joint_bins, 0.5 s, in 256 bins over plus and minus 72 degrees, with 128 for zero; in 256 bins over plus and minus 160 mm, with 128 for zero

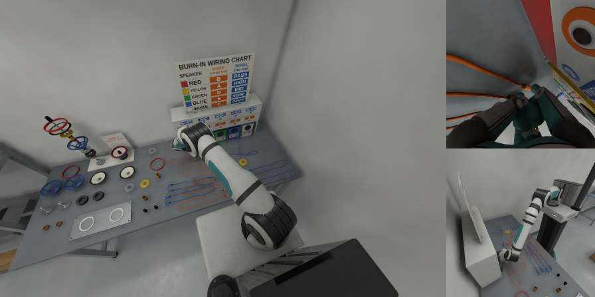R joints -21 75 67 -47 57 149, 677 78 7, 11 -61 -78, -11 -79 60, 46, tips 0 34 67, -12 14 89, 17 24 147, -17 23 146, 17 4 82. Torso joints 780. Base. Camera 12 164 918, 57 -20 -80, -33 -94 0

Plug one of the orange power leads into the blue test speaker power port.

128 128 128 128 128 128 46 128 128 128 128 128 128 122 119 126 134 120 126 128 128 128 128 128 128 128
